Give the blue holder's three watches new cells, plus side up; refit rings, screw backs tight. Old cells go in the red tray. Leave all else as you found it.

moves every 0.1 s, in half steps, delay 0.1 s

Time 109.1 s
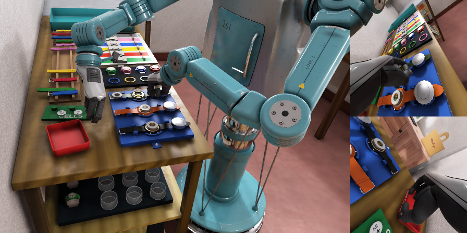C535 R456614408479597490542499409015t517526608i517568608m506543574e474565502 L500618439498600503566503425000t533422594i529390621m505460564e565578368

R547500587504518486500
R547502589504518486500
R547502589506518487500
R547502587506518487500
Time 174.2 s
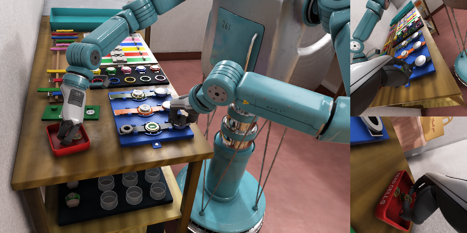C535 R440621391456589485531499405009t517530607i518564608m506545563e479562484 L520609390501600498566498425000t533422594i529392622m505460564e602557345

R511478509t500500499 L533490466
R510480513501508496500t500497500i500503500m500499503 L516496484
R510490519499518492500t500497500m500499507 L505498495
R509496527498526488500m500498507e483502534 L500500498
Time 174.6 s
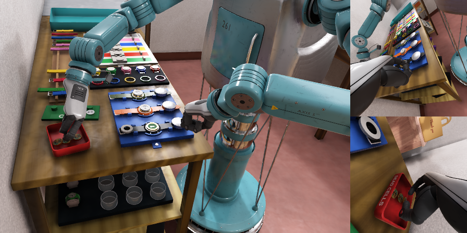C535 R442618392456589486529499404011t517529606i518566608m506544563e477562487 L526607384501600499566498425000t533422594i529391621m505460564e607553344

R508500533498530484500m500500506
R507500537498532482500m500500505
R507502537496532481500
R507500537496532481500
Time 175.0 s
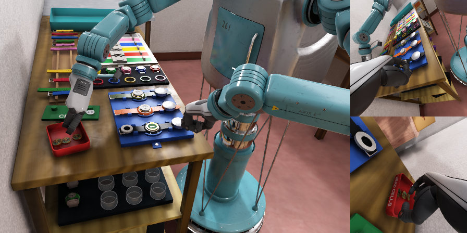C535 R444618399464593493509496400014t517527606i518568608m506543572e475563495 L526607383501600499566498425000t533422594i529391621m505460564e607553344

R507502537498532482500
R507500537498534482500
R507502537498534482500
R507500539496532483500
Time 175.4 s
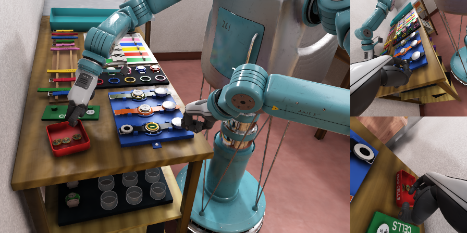C535 R446618407475597498484494401014t517527606i518568608m506543574e474566502 L526607383501600499566498425000t533422594i529391621m505460564e607553344

R509502538496532483500
R507502537498532482500
R505502537498532482500
R507502537498530484500
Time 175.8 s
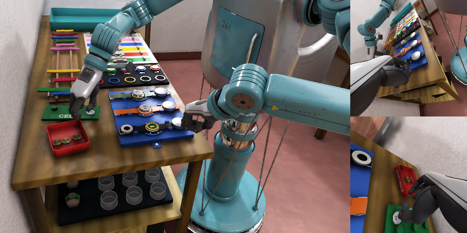C535 R448618416489599500458496409014t517527606i518568608m506543574e475570511 L526607383501600499566498425000t533422594i529391621m505460564e607553344

R506500533498528486500
R505502525500522488500
R504502517499514492500
R503502508501508496500
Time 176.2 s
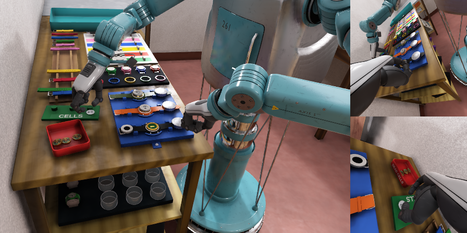C535 R450619423499600500442500419014t517527606i518568608m506543574e476572515 L526607383501600499566498425000t533422594i529391621m505460564e607553344

hold
R500498500500500500500
hold
hold
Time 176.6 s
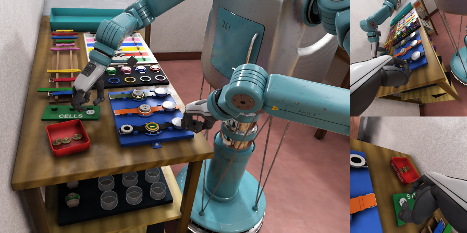C535 R450619423500600500440500420014t517527606i518568608m506543574e476573515 L526607383501600499566498425000t533422594i529391621m505460564e607553344

hold
R500508500
R500516500
R500524500
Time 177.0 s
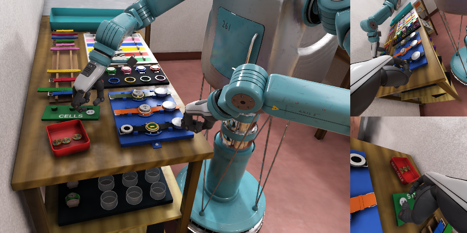C535 R450619423500600500440500420014t517527606i518568608m506543574e476573515 L526607383501600499566498425000t533422594i529391621m505460564e607553344

R500526498
R500522500
R500512500
R500504500
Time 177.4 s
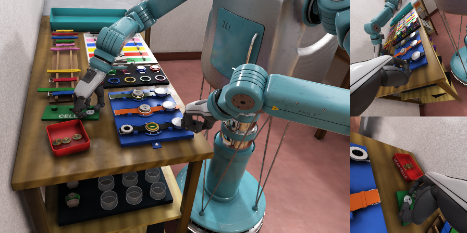C535 R450624423500600500440500420014t517527606i518568608m506543574e477574515 L526607383501600499566498425000t533422594i529391621m505460564e607553344

hold
Rt500503500i500497500
Rt500505500i500495500
Ri500495500
Ri500495500
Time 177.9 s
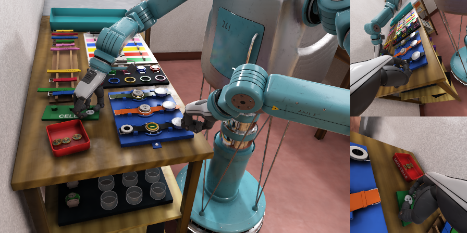C535 R450624423500600500440500420011t517529606i518565608m506543574e478575515 L526607383501600499566498425000t533422594i529391621m505460564e607553344

Rt500499499i500498499
Rt500501498i501496498m500500498
Rt500503498m500500497
Rt501505498i501496498m500500497
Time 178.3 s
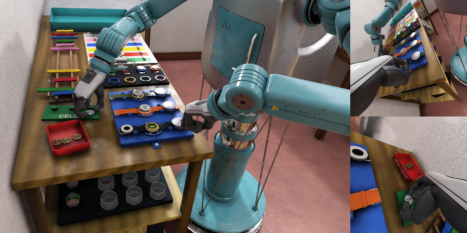C535 R450624423500600500440500420010t517529606i518564608m506543573e478575515 L526607383501600499566498425000t533422594i529391621m505460564e607553344

R500498500m500500497
R500486500m500500497
R500472500i501495498m500500497e488484502
R500460500
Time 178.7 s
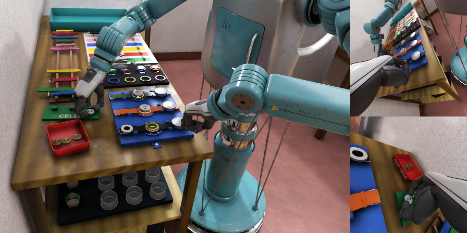C535 R450622423500600500440500420010t518529606i518564608m506543569e477574515 L526607383501600499566498425000t533422594i529391621m505460564e607553344

R502460500500498500500m500500497
R515468494500492500500
R530480490500486500500m500500497
R553490483500476500500
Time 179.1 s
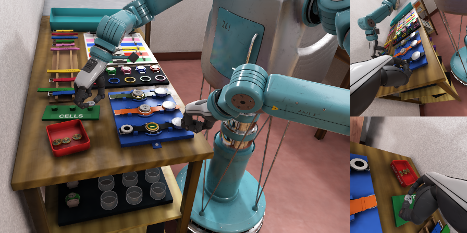C535 R452615423500600500443500418009t518529606i518564608m506543565e475571515 L526607383501600499566498425000t533422594i529391621m505460564e607553344

R569498479500468500500
R578502476500464500500m500501499
R580502474500464498500
R580502474500464498500
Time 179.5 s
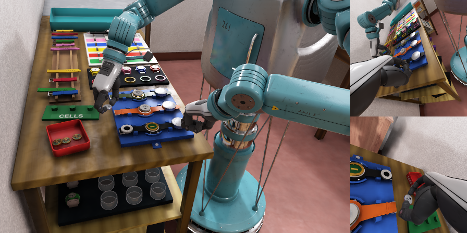C535 R469615417500600500466500406010t518529606i518564608m506544563e476572513 L526607383501600499566498425000t533422594i529391621m505460564e607553344

R580502476500464500500
R580502476500464500500
R578502476500464500500
R576502476500466498500
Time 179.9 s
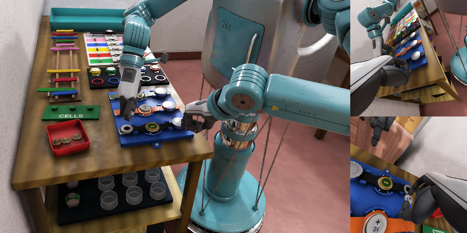C535 R483615413500600500489500401010t518529606i518564608m506544563e477573509 L526607383501600499566498425000t533422594i529391621m505460564e607553344

R569502479500468498500
R553502483500476500500
R536500489500484500500
R517500496
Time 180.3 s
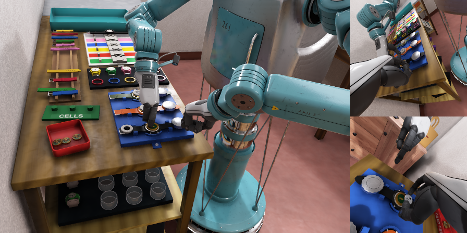C535 R496615408500600500509500400010t518529606i518564608m506544563e478573503 L526607383501600499566498425000t533422594i529391621m505460564e607553344

R506500499
R500500500
hold
hold
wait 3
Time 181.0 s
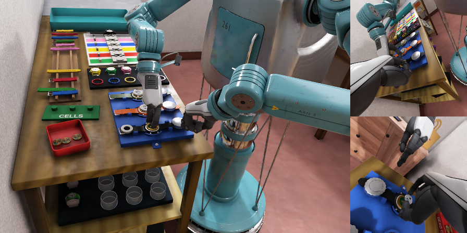C535 R497615408500600500511500401010t518529606i518564608m506544563e479573502 L526607383501600499566498425000t533422594i529391621m505460564e607553344

hold
R500504502500498500500
R500510502
R500514502e499500504
R500516500e500500502
R500512500
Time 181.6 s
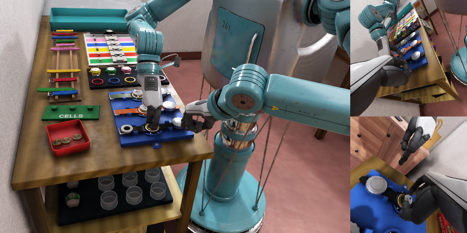C535 R497617408500600500512500401010t518529606i518564608m506544563e479574503 L526607383501600499566498425000t533422594i529391621m505460564e607553344

R502510500t499503499i500496498
Rt500501500i500499500
Rt500499500i500501500
Rt500498500i500502500
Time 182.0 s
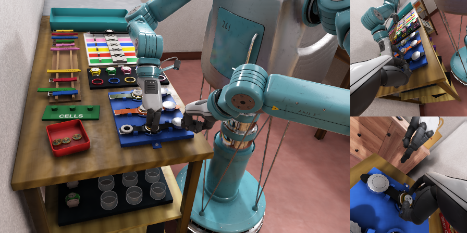C535 R497619408500600500512500401010t518529607i518564608m506544563e479574503 L526607383501600499566498425000t533422594i529391621m505460564e607553344

hold
Ri500502500m500499504
Rm500499507
R500492498m500499507
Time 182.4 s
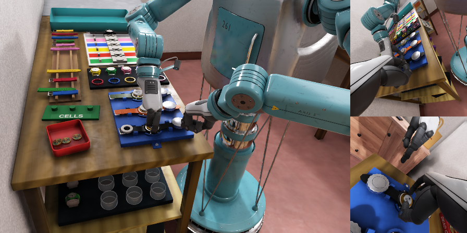C535 R497619408500600500512500401013t518527607i518566608m506544566e479574503 L526607383501600499566498425000t533422594i529391621m505460564e607553344

R501486496t500503500i500497500m500500507
R499488496t500505500i500495500
R496494499i500495500
Rt500503500i501495500
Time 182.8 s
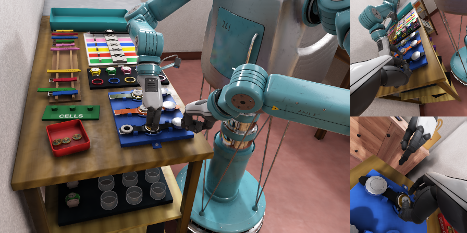C535 R497617408500600500512500401009t518530607i518564608m506543573e479573502 L526607383501600499566498425000t533422594i529391621m505460564e607553344

Ri501495500
R500502500t500502500i501495500
R500506500t500502500i500497500
R500508500t500503500
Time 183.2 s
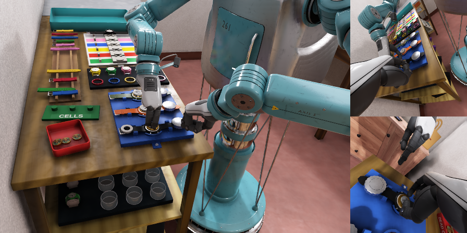C535 R497617408500600500512500401003t518533607i519558608m506543574e479573502 L526607383501600499566498425000t533422594i529391621m505460564e607553344

R500510500t500503500
R500516500t500499499i500499499
R502520502t500501498i500497498m500500499
R505518505t500502498i500496498m500500497
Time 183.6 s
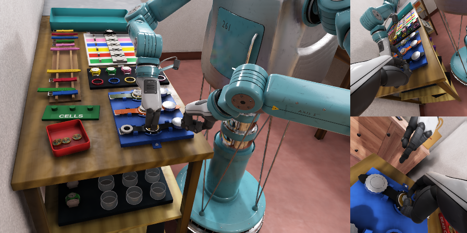C535 R497619408500600500512500401000t518536606i519556608m506543574e479574502 L526607383501600499566498425000t533422594i529391621m505460564e607553344

R507516505
R502514500m500500497
R497514496m500500497
R490512501m500500497
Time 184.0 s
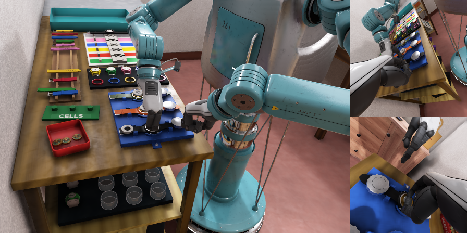C535 R498620407500600500512499401000t518538603i520552604m507543570e480574502 L526607383501600499566498425000t533422594i529391621m505460564e607553344

R487512506
R490512513t500500501m500500497
R500512514
R503514510
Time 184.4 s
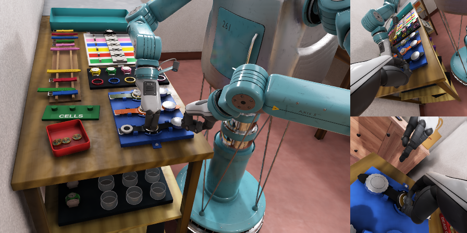C535 R497620408500600499512499401000t518539603i520552604m507543567e479574503 L526607383501600499566498425000t533422594i529391621m505460564e607553344

R502518502502500500500i500500502m500500497
R500520502
R499522504m500501498
R499518504
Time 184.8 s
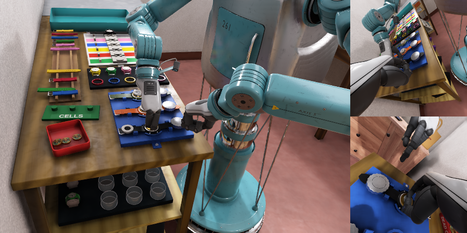C535 R497620408500600499512499401000t518539603i520551604m507543564e480575503 L526607384501600498566498425000t533422594i529391621m505460564e607553344

R499512504m500502499
R500504502
R500494500
R500480500t500501501
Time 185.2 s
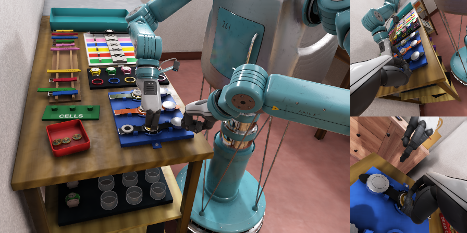C535 R497620408500600500512500401000t518538604i520551605m507545562e479574502 L526607383501600499566498425000t533422594i529391621m505460564e607553344

R496470497t500501501
R481474493500494500500t500497501i499505501m500499503
R461484487500488500500t500492500i498513501m500499506
R440494480500482500500t499485502i497518501m500498508
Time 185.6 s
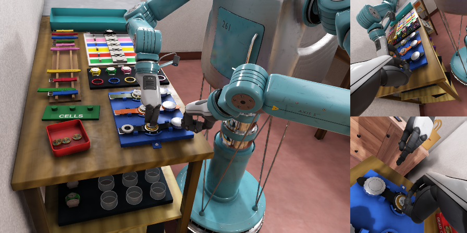C535 R496615407500600500513500401000t518538605i519553606m507545563e478572502 L526607383501600499566498425000t533422594i529391621m505460564e607553344

R430502477500480500500t499486502i498514501m500500506
R440504480500482500500m499500506
R459502487500488500500
R481500493498494500500t500499500
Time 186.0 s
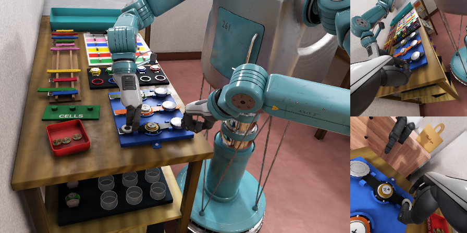C535 R483615403500600500526500403020t517523607i517571608m506544572e476567497 L526607383501600499566498425000t533422594i529391621m505460564e607553344

R494500497m500500501
hold
hold
hold
R502506502502500502500
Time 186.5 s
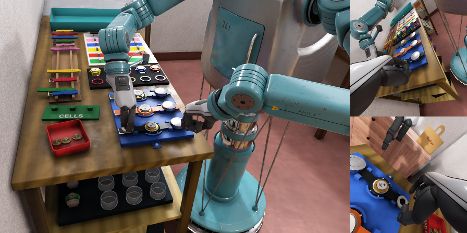C535 R480615402501600499529499404021t517522607i517572608m506544574e476567496 L526607383501600499566498425000t533422594i529391621m505460564e607553344

R503514504
R504520503
R502522500
R500518500
